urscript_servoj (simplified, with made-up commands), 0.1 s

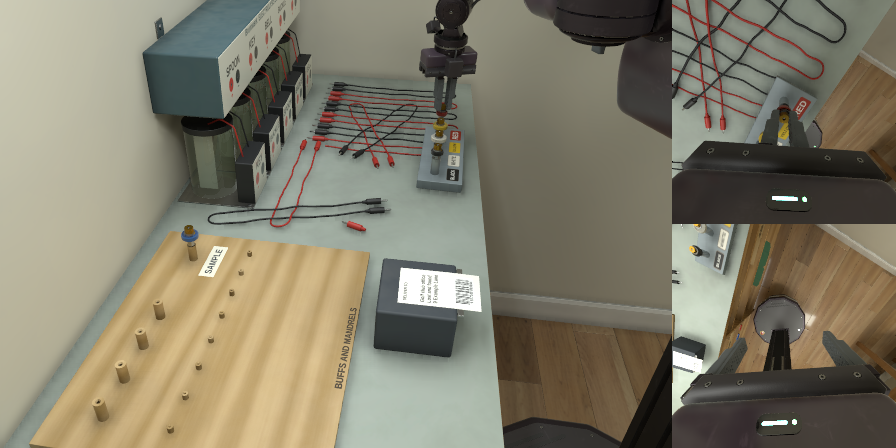R joints 157 22 -123 137 -43 40 -156, 300 -69 322, 0 0 -100, 0 -100 0, 110. L joints 86 -3 -115 33 -72 18 122, 626 65 96, 0 -1 -100, -15 -99 1, 13. Torso joints 831. Base. Camera -436 731 635, 76 -30 -58, -36 -93 1
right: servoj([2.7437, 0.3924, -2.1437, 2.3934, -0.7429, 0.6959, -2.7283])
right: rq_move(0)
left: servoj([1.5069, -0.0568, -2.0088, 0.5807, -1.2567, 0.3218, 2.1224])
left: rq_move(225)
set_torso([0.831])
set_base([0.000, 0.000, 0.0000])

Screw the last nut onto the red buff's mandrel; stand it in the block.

left: servoj([1.5002, -0.0619, -2.0130, 0.5701, -1.2526, 0.3237, 2.1189])
left: rq_move(255)
set_base([0.000, 0.000, -0.0003])
